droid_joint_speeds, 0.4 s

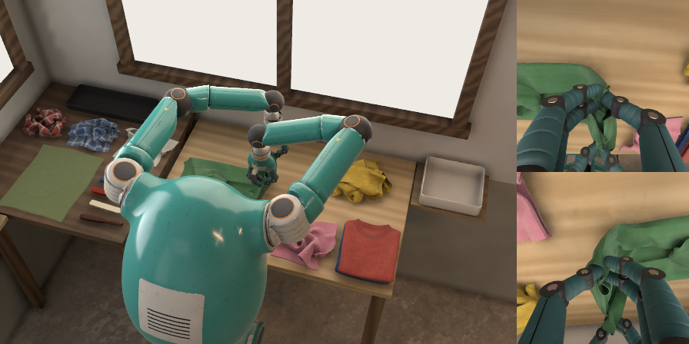R joints 116 51 -94 124 88 -72 12, 385 -67 879, 9 -1 -100, 8 100 0, 0, tips 0 -8 143, 12 9 145, -12 8 145. L joints 113 24 -85 70 101 -81 159, 506 -67 881, -7 -2 -100, 0 -100 2, 0, tips 0 6 142, 12 -8 145, -12 -8 144. Torso joints 430. Base. Camera -854 -470 2407, 63 21 -75, 30 -95 -2

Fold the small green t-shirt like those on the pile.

[0.17, -0.33, 0.13, -0.18, 0.16, -0.16, 0.09, 1.00, 0.000, 0.000, 0.000, 0.000, 0.000, 0.000, 0.000, 0.000, 0.000, 0.00, 0.39, 0.07, 0.33, 0.13, -0.05, -0.05, 1.00, 0.000, 0.000, 0.000, 0.000, 0.000, 0.000, 0.000, 0.000, 0.000, 0.000, 0.000, 0.000, 0.000]
